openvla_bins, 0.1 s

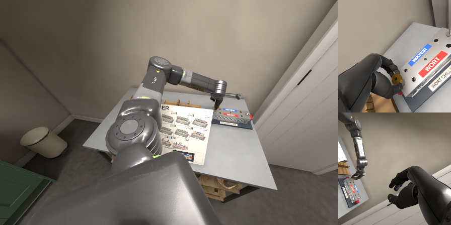R 447 19 121, 17 5 98, -43 -90 12, 14, tips 15 32 124, 24 61 126, 6 61 125, -10 40 66, -21 39 60. L 316 -42 750, 5 70 71, -47 65 -60, 22, tips 16 -27 124, 24 -64 126, 6 -64 125, -10 -43 56, -22 -42 51. Base. Head 67 44. Camera 624, -4 -70 -71

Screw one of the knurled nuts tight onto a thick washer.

128 128 128 128 128 128 37 128 128 128 128 128 128 128 128 128 128 128 128 128 128 128 128 127 127 129 132 131 19 128 128 128 128 128 128 128 128 128 128 128 128 128 128 128 128 128 128 128 128
